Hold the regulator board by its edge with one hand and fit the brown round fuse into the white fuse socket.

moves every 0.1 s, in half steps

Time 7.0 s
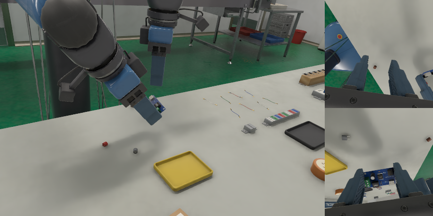C530 R499570363553578535453492588054e420505403 L502566393501600500494500400040e488512472

R497492493498488481500 L418552510500526500500
R499496496498492489500 L437550507500522500500
L462542504500514502500
R500498500 L484530501
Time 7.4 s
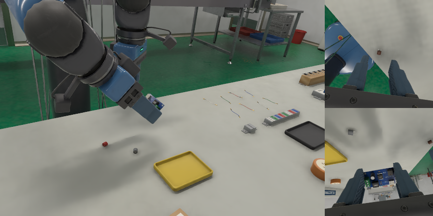C530 R499569362559571539445500584054e419504401 L485578394500600500475500403040e485512474

R500500502500500500500 L496516501
hold
hold
hold
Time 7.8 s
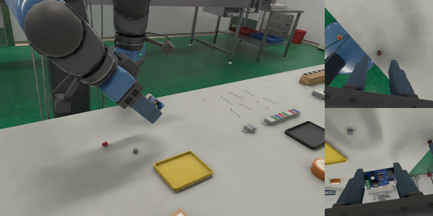C530 R499569362559571539445500584054e419505401 L485580394500600500475500403040e485512474

hold
L502508500500500500486
L506516501500500500480
L506520501
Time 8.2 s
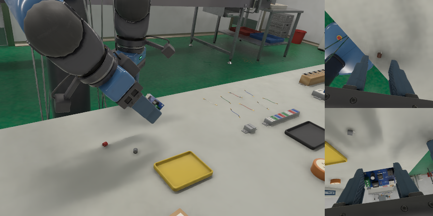C530 R499569362559571539445500584054e419505401 L485582394500600500475500403040e485512474

L504520503
L500514500
L500508500
L500504500
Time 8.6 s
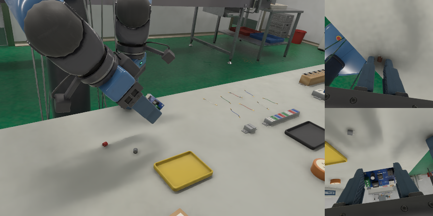C530 R499569362559571539445500584054e419505401 L486585394500600500475500403020e485512473

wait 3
L500500500500500500497
L500500500500500500496
hold
hold
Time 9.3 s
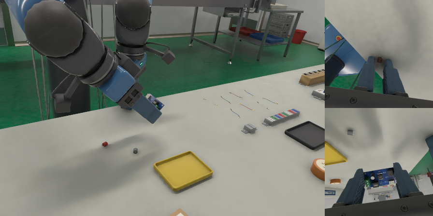C530 R499569362559571539445500584054e419505401 L486586394500600500475500403020e485512473

hold
L500498500500500500497
hold
L500500500500500500497
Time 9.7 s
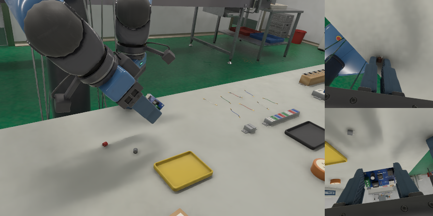C530 R499569362559571539445500584054e419505401 L486585394500600500475500403013e485512473

hold
L500500502500500500497
hold
hold
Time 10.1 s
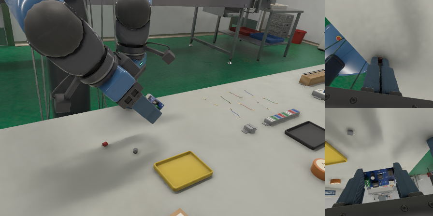C530 R499569362559571539445500584054e419505401 L486586395500600500475500403008e485512473

hold
hold
L500490500
L502480500
L509466504
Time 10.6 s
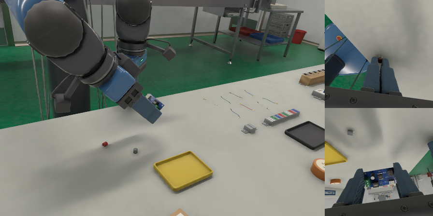C530 R499569362559571539445500584054e419505401 L486583395500600500475500403008e485512474

R500498500 L517456508500498502500
L520456502498492508500
L520462492497486516500
L517468479496482520500
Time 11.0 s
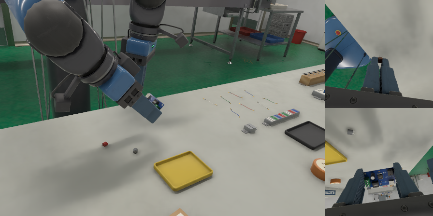C530 R499569362559571539445500584054e419505401 L491574394492600498483496402008e486513475

L510474469495478524500
L507476465497476526500
L507478467499476526500
L507476467498476528500
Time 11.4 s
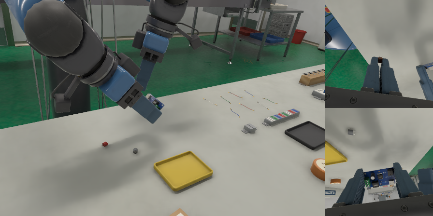C530 R499569362559571539445500584054e419505401 L493568387473596492502492400008e490511470

L507474467500478529500
L507474467501478527500
L507474467503478527500
L507476467502478529500
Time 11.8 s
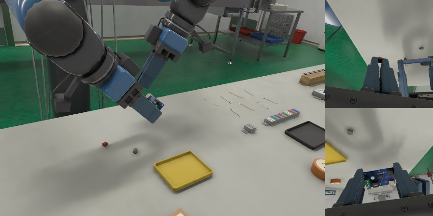C530 R499569362559571539445500584054e419505401 L494563380457590487518494402008e494509464

L509474465502478529500
L509474465505480527500
L509474467506482528500
L506474469506482528500
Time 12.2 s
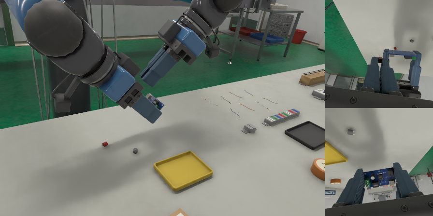C530 R499569362559571539445500584054e419505401 L496558373441579482533503406008e500505457

L506478471507482526500
L499490475506488522500
L494504480503492513500
L489514485501496506500
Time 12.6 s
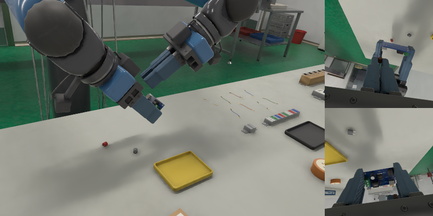C530 R499569362559571539445500584054e419505401 L496556366431569478542513410008e504502451

L486520489
L489516494
L495508497
L498504500
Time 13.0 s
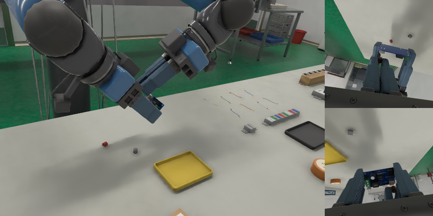C530 R499569362559571539445500584054e419505401 L494559365431569478542513410008e504501450

hold
hold
hold
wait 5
L502502500504502501500
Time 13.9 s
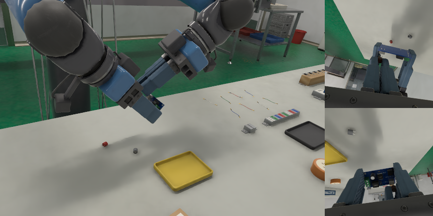C530 R499569362559571539445500584054e419505401 L494559365431569478542513410008e504501450

L502504500506506501500
L502504498505506503500
L502504500505504503500
hold
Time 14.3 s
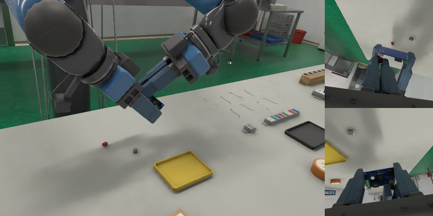C530 R499569362559571539445500584054e419505401 L494561365429568483538518409008e506497445

L502502502502502500500
L502502502
hold
hold
